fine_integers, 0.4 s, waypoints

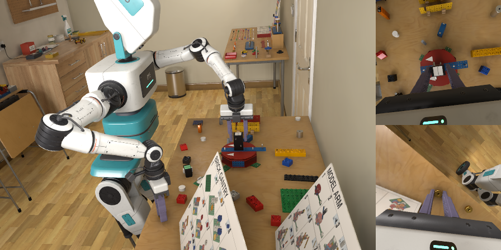R 250 -397 817, 0 0 -100, -51 86 0, 27. L 502 8 907, 0 25 -97, 100 1 0, 49. Base. Camera 588 -1322 1607, -20 88 -42, 98 17 -10
24972,-39682,81708,-8240,30293,18,2704,50153,777,90739,-20727,-20951,-2660,4930,0,0,0

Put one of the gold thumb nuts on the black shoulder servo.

24966,-39570,82598,-8252,30295,21,0,50149,776,91841,-20727,-20952,-2659,4930,4,-3,-1
